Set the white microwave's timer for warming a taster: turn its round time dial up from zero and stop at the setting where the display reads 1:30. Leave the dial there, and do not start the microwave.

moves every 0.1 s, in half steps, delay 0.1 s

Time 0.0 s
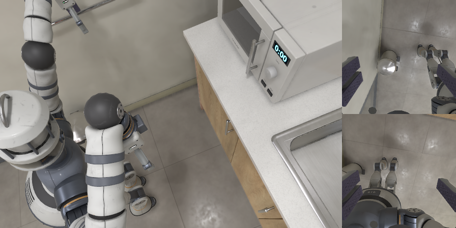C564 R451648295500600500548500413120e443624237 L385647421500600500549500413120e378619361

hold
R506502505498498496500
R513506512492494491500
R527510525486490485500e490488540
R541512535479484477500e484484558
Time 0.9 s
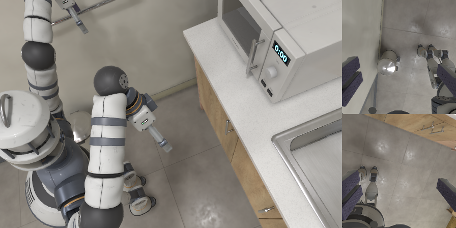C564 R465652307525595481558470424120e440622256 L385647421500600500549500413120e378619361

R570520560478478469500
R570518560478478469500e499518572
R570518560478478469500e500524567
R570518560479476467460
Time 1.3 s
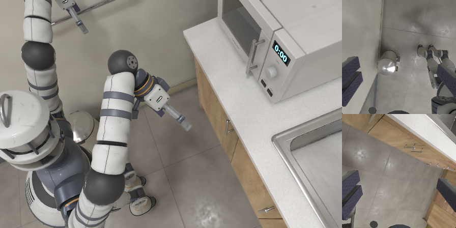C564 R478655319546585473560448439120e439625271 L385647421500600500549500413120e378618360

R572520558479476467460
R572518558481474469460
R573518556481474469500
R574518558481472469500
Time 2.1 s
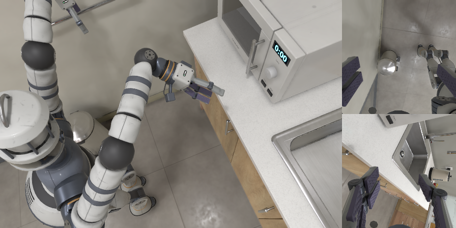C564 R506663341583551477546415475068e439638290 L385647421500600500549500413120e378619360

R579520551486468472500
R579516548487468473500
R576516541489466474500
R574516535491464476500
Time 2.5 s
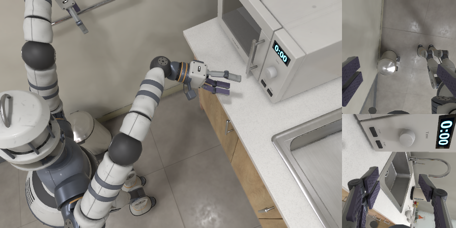C564 R521667351594534492533406492068e442645293 L385647422500600500549500413120e378619361

R561514525491466478500e531510475
R543510517493472482500
R524504508496480489500
R510502503
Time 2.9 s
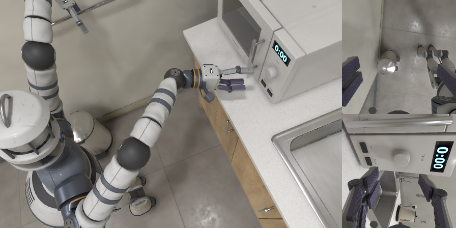C564 R531669355597522508522403502068e447647289 L385647421500600500549500413120e378619361

hold
hold
hold
R519506501503492492500
R538512503505482484500
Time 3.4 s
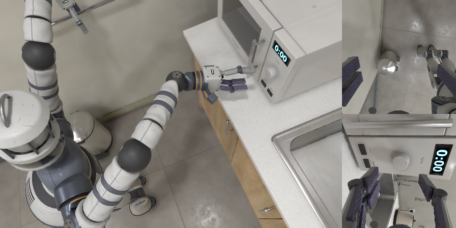C564 R531669355597521510521402502068e448646288 L385647421500600500549500413120e378619361

R555518506505476479500
R563516509505472479500
R562514514505474479500
R555508513503478482483
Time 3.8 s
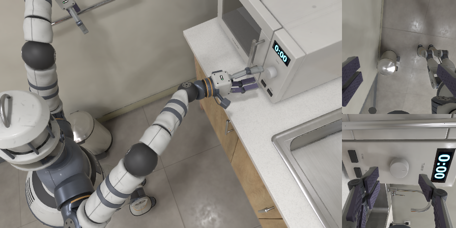C564 R540671356597509524510400501068e452650286 L385647421500600500549500413120e378619361

R539504511501486488500
R525502506500492493500
R512500504
hold
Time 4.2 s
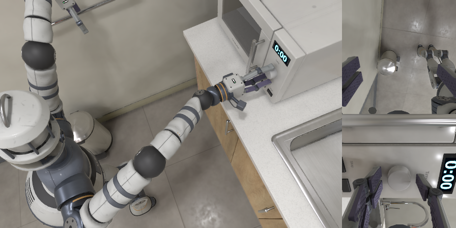C564 R549673359594500534500400500051e455658286 L385647421500600500549500413120e378619361

hold
R500500500500500500477
hold
hold
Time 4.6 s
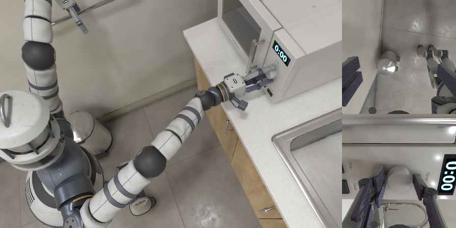C564 R549672359594500534500400500040e455658286 L385647421500600500549500413120e378619361

hold
hold
hold
R500502500518500506500
R500502500539500514500
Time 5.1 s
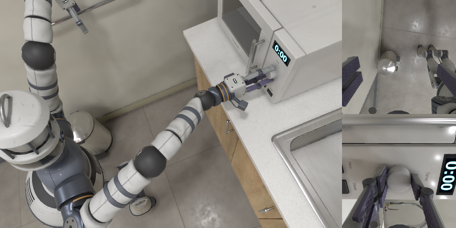C564 R549672359594500534501400496040e456658286 L385647421500600500549500413120e378619361

R500502500563500522500e515514486
R500500500581500528500
R500500500593500532500e510512490
R500500500595500533500e502504497
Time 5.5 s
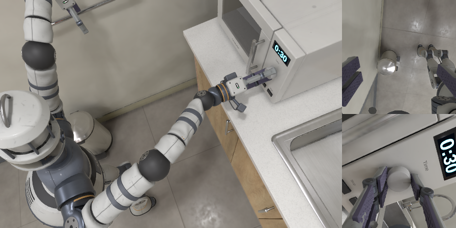C564 R549672359594500534518416448040e458660284 L385647421500600500549500413120e378619361

R500500500595500533500e500500500
R500500500593500532500e500500500
R500500500587498530500e503500500
R502500501577498527500
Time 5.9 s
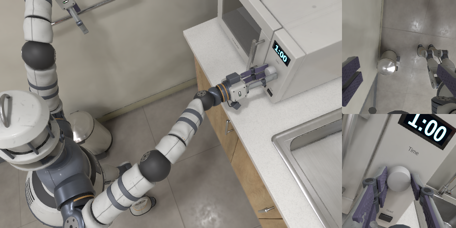C564 R550672359594499534532468411040e458661284 L385647421500600500549500413120e378619361

R500500500559498521500
R502500501539498514500e499498502
R500500500520498507500
hold
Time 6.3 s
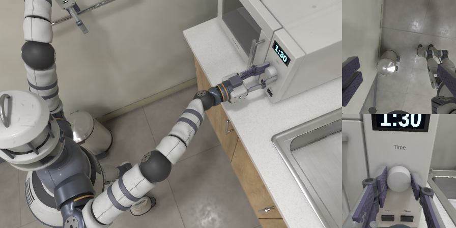C564 R550672359594499534534500406040e458661284 L384647421500600500549500413120e378618360

hold
hold
R502500501500498500528
hold
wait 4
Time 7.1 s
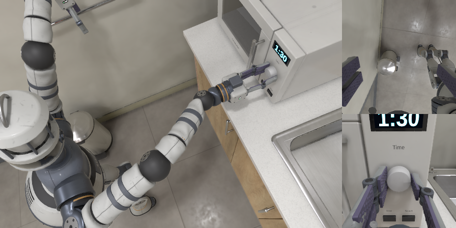C564 R549672359594499534534501406040e458661284 L385647421500600500549500413120e378618360

hold
R500500500
hold
hold
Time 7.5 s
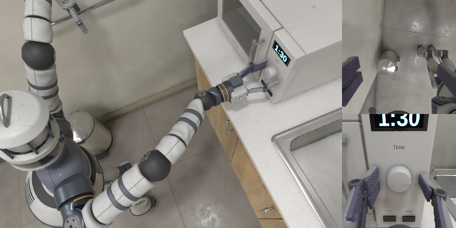C564 R550672359594499535535501406068e458661284 L385647421500600500549500413120e378618360

R498500499
R486500495
R470500490
R452500484
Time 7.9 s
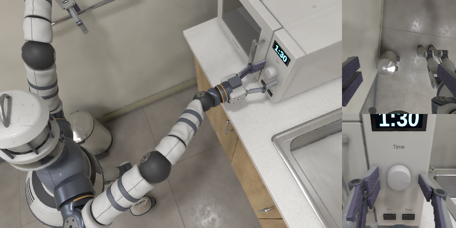C564 R547672358594499535535501406068e458658282 L385647421500600500549500413120e378619361

R438500479
R432500477
R434500478
R449500482
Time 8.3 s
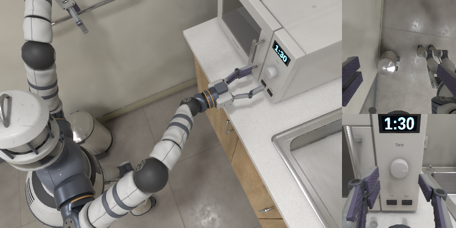C564 R534672353594499535535501406068e458648274 L385647421500600500549500413120e378619361

R466500489499502502500
R483500493
R494500498
hold
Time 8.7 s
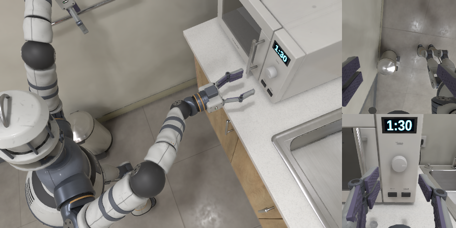C564 R530672351594500534534500406068e457646272 L385647421500600500549500413120e378619361

hold
hold
hold
hold
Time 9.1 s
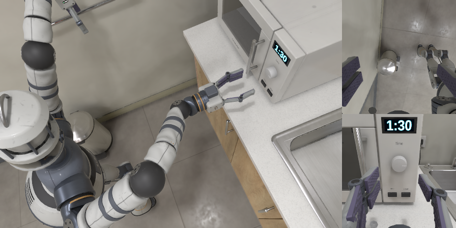C564 R530672352594500534534500406068e457646273 L385647421500600500549500413120e378618360

hold
hold
hold
hold
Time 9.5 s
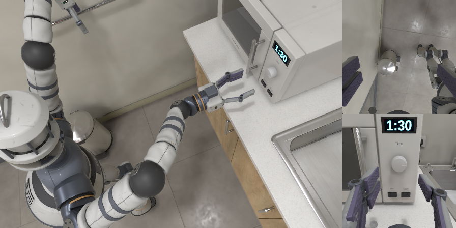C564 R530672352594500534534500406068e457646273 L385647421500600500549500413120e378618360

done
